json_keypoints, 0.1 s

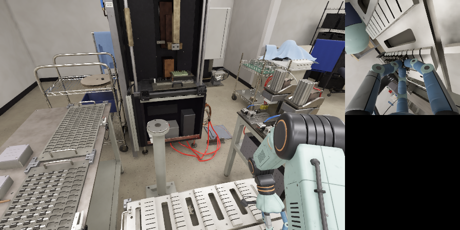R 256 -237 844, -68 -2 -73, 40 -85 -35, 7, tips 0 -10 147, 12 6 148, -10 5 147. Base. Camera 60 193 1550, 82 -16 -54, -19 -98 0
{"arm": {"points": [338.0, -234.7, 932.0, 250.9, -225.8, 848.9, 261.6, -248.2, 839.5], "thumb": [0.0, -9.7, 146.9], "index": [11.6, 6.3, 147.5], "middle": [-9.7, 5.1, 147.1]}, "base": [0.0, 0.0, 0.000]}

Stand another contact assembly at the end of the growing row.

{"arm": {"points": [337.1, -235.5, 927.6, 251.6, -229.4, 843.1, 259.7, -246.3, 836.1], "thumb": [0.0, -5.3, 144.5], "index": [3.7, 1.4, 143.2], "middle": [-3.7, 3.1, 144.0]}}
